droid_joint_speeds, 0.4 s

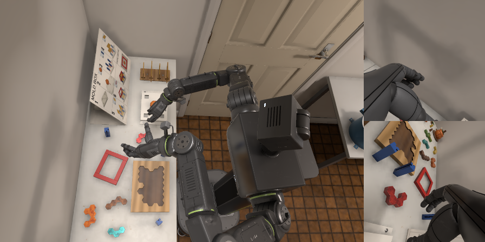R joints -33 47 16 118 64 -47 -62, 379 -358 144, 36 -22 -91, 54 84 1, 53, tips 13 6 104, 20 72 105, 5 72 105, -8 34 55, -18 33 50. L joints 128 20 -97 115 -109 69 -10, 478 -92 568, 36 -78 -52, -77 -56 31, 81, tips 13 10 103, 18 -89 104, 3 -90 105, -11 -90 102, -24 -88 86. Torso joints 918. Base. Camera 487 236 1432, -17 -39 -91, -98 14 13

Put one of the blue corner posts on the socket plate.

[0.63, -0.12, -0.74, 0.01, -0.25, -0.22, -0.07, 0.33, 0.000, 0.000, 0.000, 0.000, 0.000, 0.000, 0.000, 0.000, 0.000, 0.000, 0.000, 0.000, 0.000, 0.000, 0.000, 0.00, 0.00, 0.00, 0.00, 0.01, 0.00, 0.00, 0.00, 0.000, 0.000, 0.000, 0.000, 0.000, 0.000, 0.000, 0.000, 0.000, 0.000, 0.000, 0.000, 0.000, 0.000, 0.000, -0.002, 0.000, 0.000, 0.000]
